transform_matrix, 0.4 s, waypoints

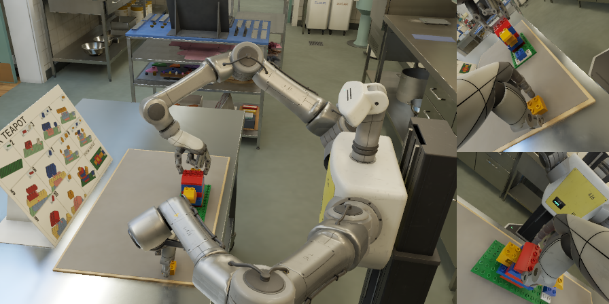R 537 -68 969, 0 0 -100, -99 -11 0, 38, tips 13 15 134, 17 89 135, 7 49 68, -11 46 60. L 518 247 877, 0 0 -100, -10 100 0, 24, tips 14 -22 134, 16 -79 135, 7 -47 80, -11 -44 71. Base. Camera 242 1046 1702, 14 -85 -50, -98 -18 3
right matrix: 0.107 -0.994 -0.002 0.537 -0.994 -0.107 -0.001 -0.068 0.000 0.002 -1.000 0.969; gripper: 0.038; thumb: 0.013 0.015 0.134; index: 0.017 0.089 0.135; middle: 0.007 0.049 0.068; ring: -0.011 0.046 0.060
left matrix: -0.995 -0.096 -0.002 0.518 -0.096 0.995 0.003 0.247 0.002 0.003 -1.000 0.877; gripper: 0.024; thumb: 0.014 -0.022 0.134; index: 0.016 -0.079 0.135; middle: 0.007 -0.047 0.080; ring: -0.011 -0.044 0.071
base: 0.000 0.000 0.000

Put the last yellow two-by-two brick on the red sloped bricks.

right matrix: 0.109 -0.994 -0.002 0.537 -0.994 -0.109 -0.001 -0.068 0.001 0.002 -1.000 0.961; gripper: 0.022; thumb: 0.015 0.048 0.126; index: 0.020 0.056 0.128; middle: 0.007 0.048 0.068
left matrix: -0.995 -0.096 -0.002 0.519 -0.096 0.995 0.002 0.247 0.002 0.003 -1.000 0.877; gripper: 0.015; thumb: 0.015 -0.029 0.134; index: 0.016 -0.075 0.135; middle: 0.006 -0.047 0.080
